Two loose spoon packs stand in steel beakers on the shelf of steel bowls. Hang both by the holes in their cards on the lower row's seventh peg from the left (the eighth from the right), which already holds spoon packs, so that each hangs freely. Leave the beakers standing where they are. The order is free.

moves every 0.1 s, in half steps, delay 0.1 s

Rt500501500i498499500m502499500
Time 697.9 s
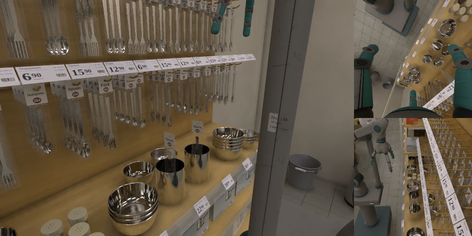C518 R552485403500600500425500566185t500395679i591552679m409552679e595464319

Rt500500499i496498501m504498501
Rt500523507i484491505m516491505
Ri484491505m516491505
Rt500523506i484491504m516491504
Rt500523504i484491503m516491503
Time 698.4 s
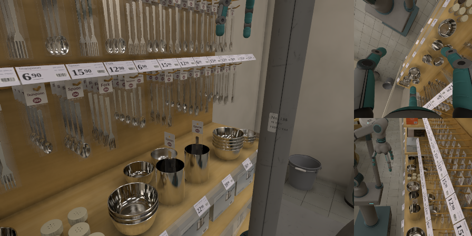C518 R552485403500600500425500566155t500415685i576544684m424544684e595464319

Rt500523502i484491502m516491502
Rt500523501i484491501m516491501
Rt500518499i484491500m516491500
Rt500514498i487492499m513492499
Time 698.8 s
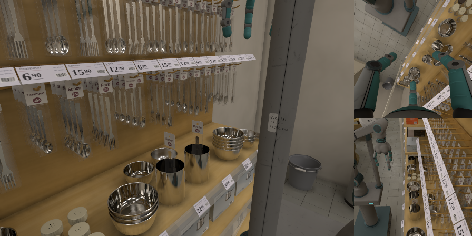C518 R552485403500600500425500566102t500446688i555532686m445532686e595464319

Rt500511497i490494498m510494498
Rt500510496i493495498m507495498
Rt500510496i494496498m506496498
Rt500507497i497498499m503498499
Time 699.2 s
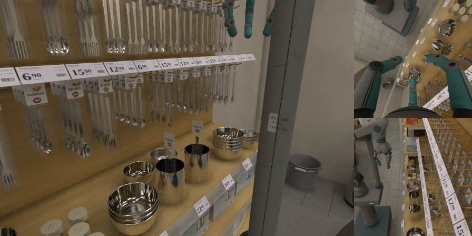C518 R552485403500600500425500566075t500460683i544525684m456525684e595464319

R497508506501504501500i497499499m503499499
R494522514501508504500t500503498i498499499m502499499
R491538522501514507500t500503498i498499499m502499499
R488552534501520510500t500503498i498499499m502499499
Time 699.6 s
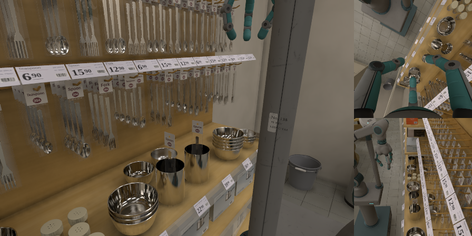C518 R551489405498600501428498569067t500465681i541524682m459524682e595464318

R483568543501526513500t500503498i498499499m502499499
R480578549502530517500t500502499i498499499m502499499
R480584552502534520500i498499499m502499499
R478586553502536520500i498499499m502499499
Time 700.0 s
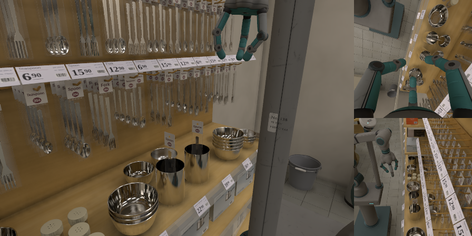C518 R546507417486599503447490584062t500468679i539523681m461523681e595464319

R477588554501538518500
R477586554501538521500i498499499m502499499
R478586556501540521500
R480584555499540520500
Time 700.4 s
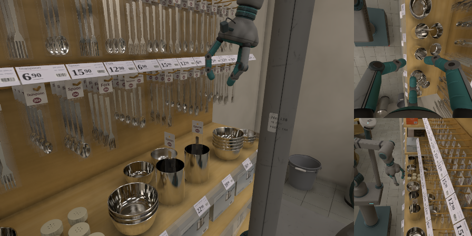C518 R540525429473596509475485596059t500469679i537522680m463522680e593465322

R481584553498540521500i499499499m501499499
R480582552496540523500i499499499m501499499
R480580552496542523500i499499499m501499499
R481582550495542524500
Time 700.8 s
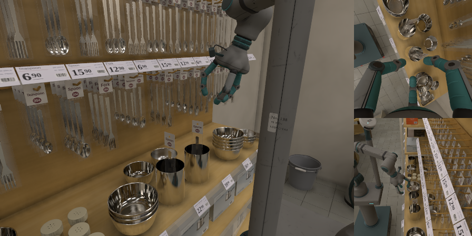C518 R536541439463592514503486599057t500469679i536521679m464521679e591465326

R484576548495542524500
R484570545495540521500
R487560539495534518500
R490550531495528515500
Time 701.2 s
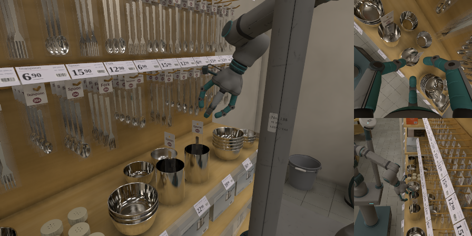C518 R532557450454586522535494594056t500469679i536520679m464520679e588467334

R492534524497522511500
R495522515498514507500
R497510508500508506500
hold
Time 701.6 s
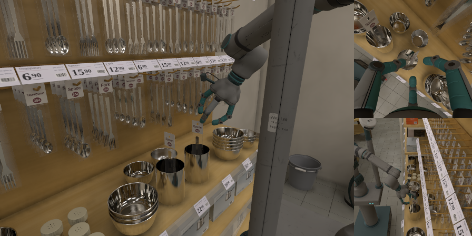C518 R531564454451583526548500588056t500469679i536520679m464520679e587468338

hold
R500500500
R497506503
R491512505
R487520507
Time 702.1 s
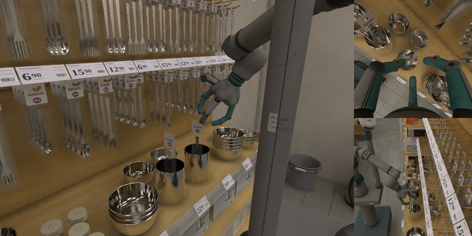C518 R531565455451583527548500587056t500469679i536520679m464520679e587468339

R484524507
R481528509
R480530511
R484528509
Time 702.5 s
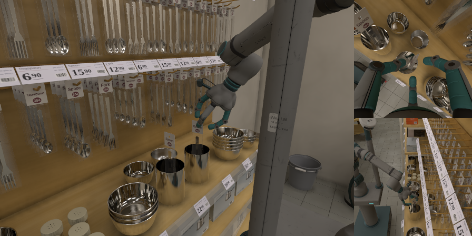C518 R527571457451583527548500588056t500469679i536520679m464520679e584470344

R488518508
R491514505
R493510504
hold
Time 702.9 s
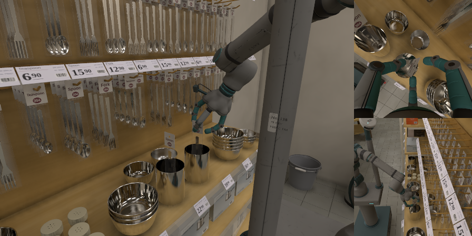C518 R524575458451583527548500588056t500469679i536520679m464520679e583471346

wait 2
Rt500503500i498499500m502499500
hold
Rt500503500i498499501m502499501
Rt500503500i498499501m502499501
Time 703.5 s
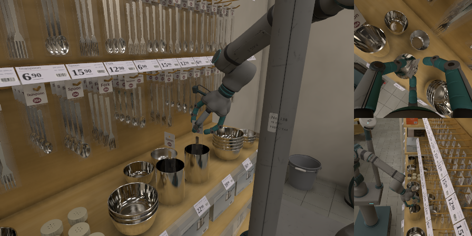C518 R524576459451583527548500588053t500471679i534520679m466520679e582471347

Rt500503500
Rt500503500i498499501m502499501
Rt500503500i498499501m502499501
Rt500503500
Rt500503500i498499501m502499501
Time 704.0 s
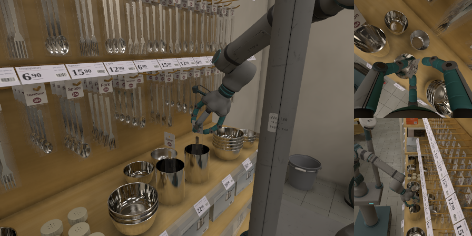C518 R524576459451583527548500588046t500475679i532518680m468518680e582471347

Rt500503500
Rt500503500i498499501m502499501
Rt500503500
Rt500508500i494497501m506497501
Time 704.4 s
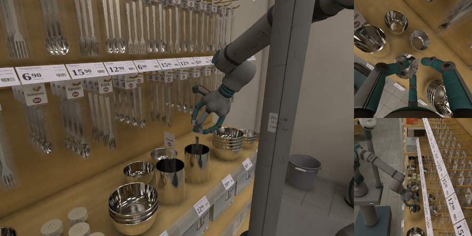C518 R524576459451583527548500588041t500479679i530517681m470517681e582471347

R500500500500496500500t500508500
R500500500500490500500t500510498i494497500m506497500
R501500501500484500500t500509497i492495499m508495499
R501500501500480500500i492495498m508495498
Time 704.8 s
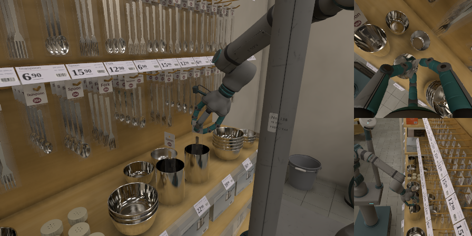C518 R524576458450583524544500590025t500489678i524514682m476514682e582472349

R500498503500476500500t500504499i491495498m509495498
R500498503500472500500t500505498i491494496m509494496
R501500504500470500500t500507497i491494496m508494497
R501498504500470500500t500508496i492493496m505495497
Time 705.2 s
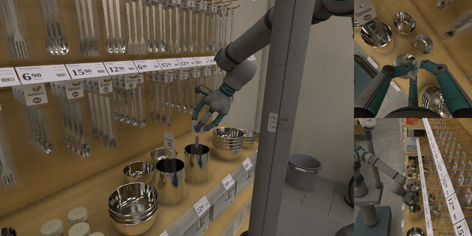C518 R524576459446583515526500597011t500492678i516511681m484511681e581474355

R500498503500470500500t500509496i495494497m503496498
R500500503500470500500t500510495i497494498m501495499
R501500504499470501500i498494498
R500500503499470501500
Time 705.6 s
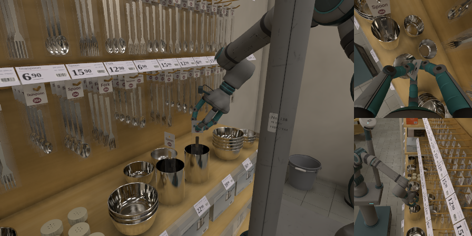C518 R524576459444583502503500600010t500493678i514511681m484511681e580477362

R498500504500470500500
R498500504500470500500
R500500503500472500500
R499500501500476500500
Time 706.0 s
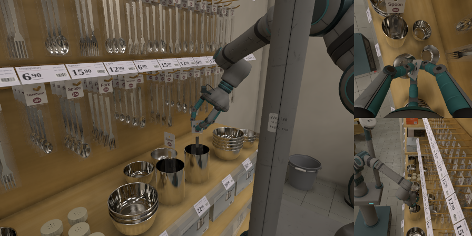C518 R524576459445583491483500599010t500494678i515511681m484511681e579481368

R499500501500480500500
R499500501500484500500
R499500501500488500500
R499500501500492500500
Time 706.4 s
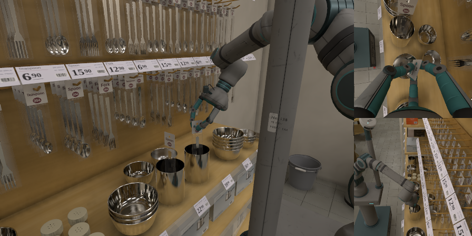C518 R523576459447583482468500595010t500494678i515511681m484511681e577484372

R500500500500496500500
hold
hold
Rt500493500i505503500m495503500
hold
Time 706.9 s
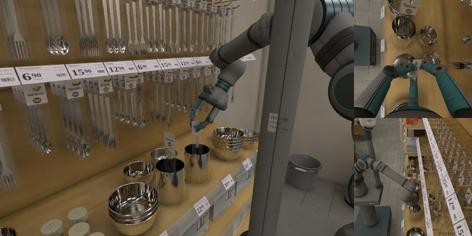C518 R523576459448583480464500593010t500494678i515511681m484511681e577485374

Rt500493500i506503500m494503500
Rt500493500i506503500m494503500
R500498500t500493499i506502499m494502499
Rt500493499i506502499m494502499
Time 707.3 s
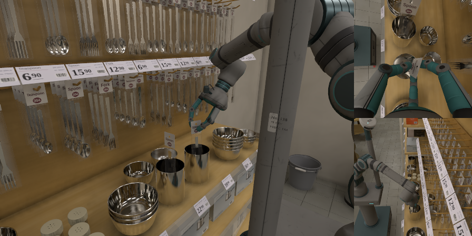C518 R523576459448583480464500593026t500484677i521514680m478515681e577485374

Rt500493499i506502499m494502499
Rt500491500i506502499m494502499
Rt500489501i506503499m494502499
Rt500488502i507504500m494503499
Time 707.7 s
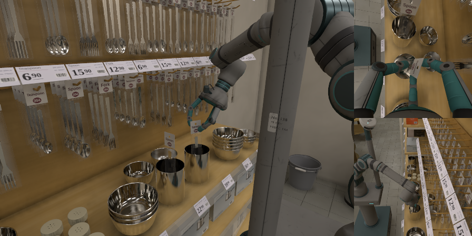C518 R523576459448583480464500593042t500474677i528516679m471517679e577485374

Rt500487502i506504501m495503500
Rt500487501i504502500
hold
Rt500507502i494496501m506497501
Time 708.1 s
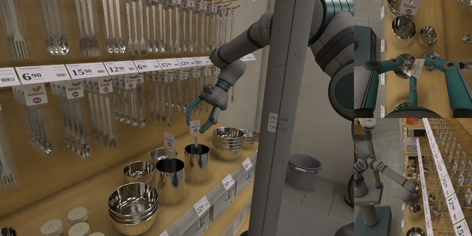C518 R523576459448583480464500593060t500459679i534520679m466520679e577485374

Rt500507502i495497501m505497501
Rt500507502i495497501m505497501
Rt500508502i495497501m505497501
Ri495497501m505497501
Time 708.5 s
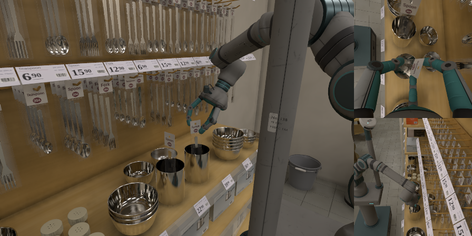C518 R523576459448583480464500593051t500464681i530517680m470517680e577485374

Rt500508501i495497501m505497501
Rt500510500i495497501m505497501
Rt500511498i495497500m506497500
Rt500513497i493496500m507496499
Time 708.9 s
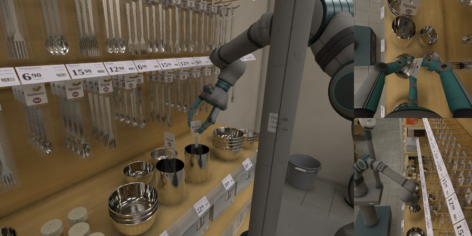C518 R523576459448583480464500593033t500476682i524514682m476514682e577485374

Rt500514495i492496498m508495498
Rt500513496i492495498m508495498
Rt500508497i491495497m508495497
Rt500508497i492495497m509495497
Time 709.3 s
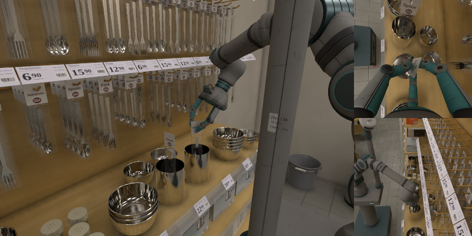C518 R523576459448583480464500593011t500490678i516510680m484510681e577485374

Rt500510495i492493496m508494496
R503500497t500513493i495494497m505494497
R503500494501500501500t500514492i497494498m503494498
R505498490506500503500t500515491i498494498m502494498
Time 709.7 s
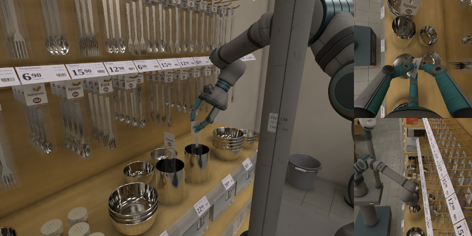C518 R524576459448583480464500593006t500492678i512510680m488510680e577485373

R506498486507500502500t500516490m501494498
R508498485507500502500
R506498486506500503500
R506498486506500503500
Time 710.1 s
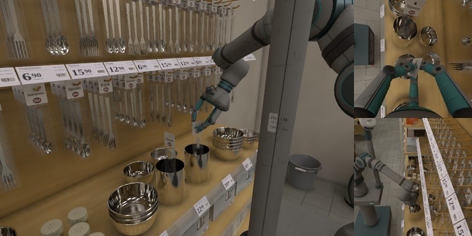C518 R525575456446583484464494593007t500494677i512511680m488511680e579481368

R506500489506500503500
R504500493
R502500496501500501500
R500498497
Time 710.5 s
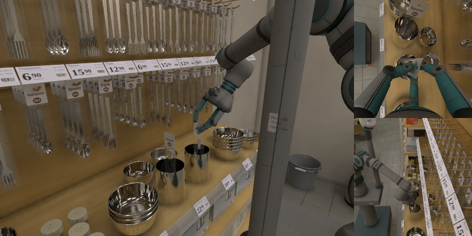C518 R526576454445582487464491593007t500494677i512511680m488511680e580480366

hold
hold
R503500497503500500500
R504500493
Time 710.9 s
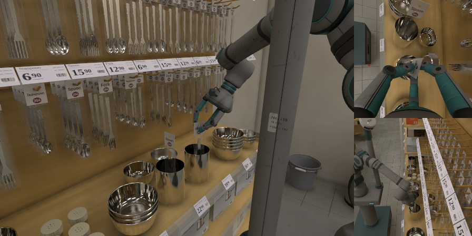C518 R526575454444582487464490593007t500494677i512511680m488511680e580479365

R505498490504500502500
R506498489506500503500
R505498490
R502500493501498501500
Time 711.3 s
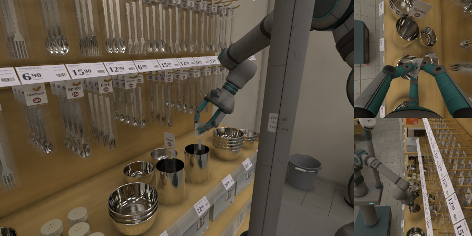C518 R527575452443582491465486593007t500494677i512511680m488511680e582477362

hold
R500500500500500500500
hold
hold
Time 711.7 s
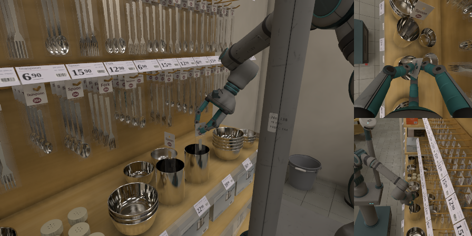C518 R527575452443581491464486592007t500494677i512511680m488511680e582477361

Rt500493500i505503500m495503500
hold
Rt500493500i506503500m494503500
Rt500492501i506503500m494503500
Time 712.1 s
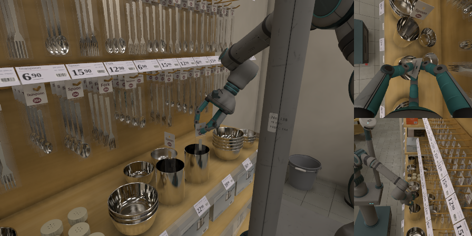C518 R527576452443582490464486592014t500489677i515512680m485513680e582477361

Rt500493502i506502500m494501500
Ri507501500m493501500
Ri507501499m493501499
Ri506502499m494502499
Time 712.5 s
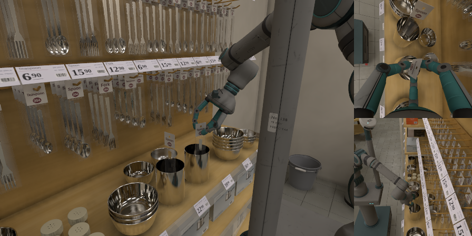C518 R527575452443582490464486592029t500481679i522515680m478515680e582477361

Ri506503499m494502499
Ri506503500m493503500
Ri507504500m493504500
Ri506503500m494504500
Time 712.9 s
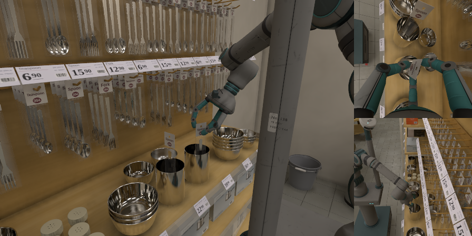C518 R527576452443582490464486592040t500480679i530518679m469517679e582477361

hold
Rm498501500
R503496500
R510482505
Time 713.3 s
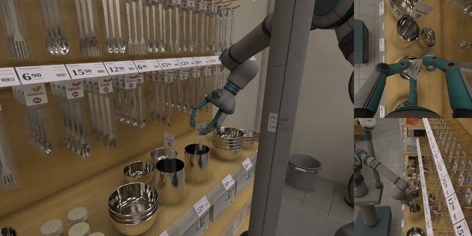C518 R527575452443582490464486592048t500480679i535520679m465521679e582477361

R518466511500502500500
R528454509497508494500
R535450500493514487500
R536460480491526478500
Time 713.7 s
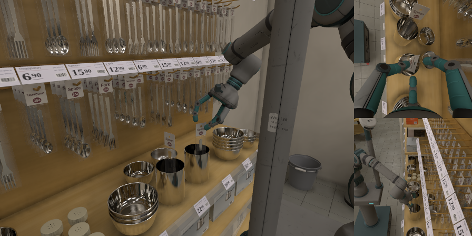C518 R531569453444582491467487593048t500480679i535520679m465520679e583476360

R531476460488538470500
R528486454491548467500
R528492454495552469500
R528498457502556473500
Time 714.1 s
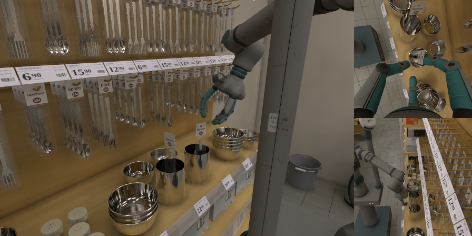C518 R539563445462592500497499600048t500480679i535520679m465520679e586469342

R527502464511558479500
R521512475522556491500
R515522486530552500500
R504534502536542513500
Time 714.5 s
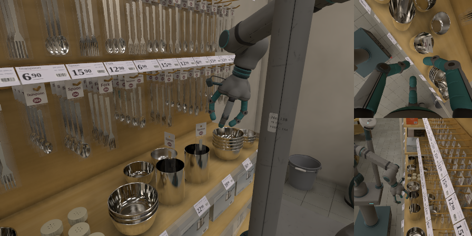C518 R545565440477595523538487592048t500480679i535520679m465520679e592467324

R495544513540530523500
R492546518543520528500
R491544520543512531500e515520475
R492540521543508531500e507530488
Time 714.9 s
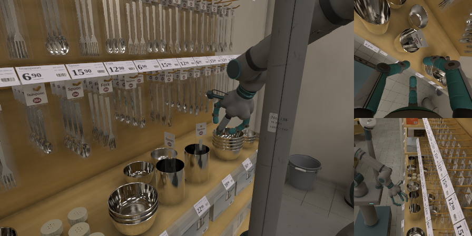C518 R544572443472582551557472577048t500480679i535520679m465520679e596468317

R495536518544508533500e502536496
R495534513544508535500e496542507
R493530504540510540500e491544517
R489526494533510544500
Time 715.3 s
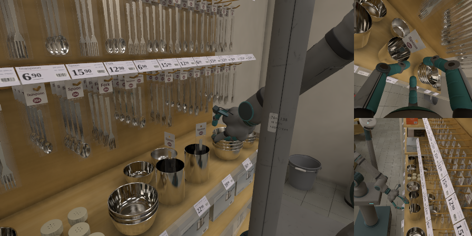C518 R542579448459553574570466563048t500480679i535520679m465520679e596475316

R489520485528510548500
R492516477522512550500
R498512474515512546500
R505508476510510540500
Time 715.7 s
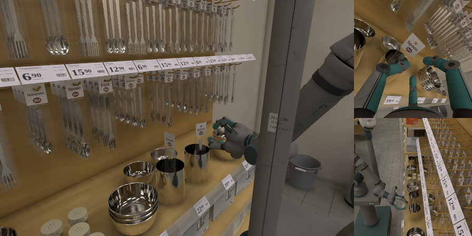C518 R539583444452518586585484550048t500480679i535520679m465520679e591483325

R506504480509508530500
R505502487506506519500
R503502492502502511500
hold
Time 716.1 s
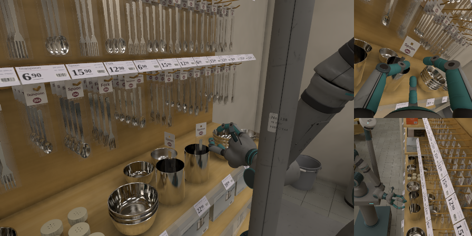C518 R540583440455504589589499545048t500480679i535520679m465520679e588487328

hold
hold
Rt500493498i495497501m505497501
hold
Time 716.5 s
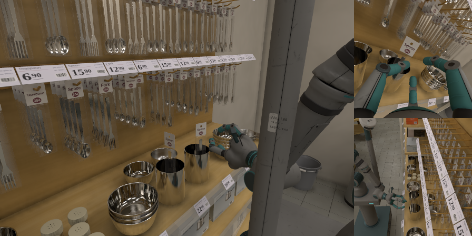C518 R540583440454504589589500546048t500480679i535520679m465520679e588487328

Rt500489501i495497501m505497501
Rt500484504i495497501m505497501
Rt500484504i495497501m505497501
Rt500485502i495497501m505497501
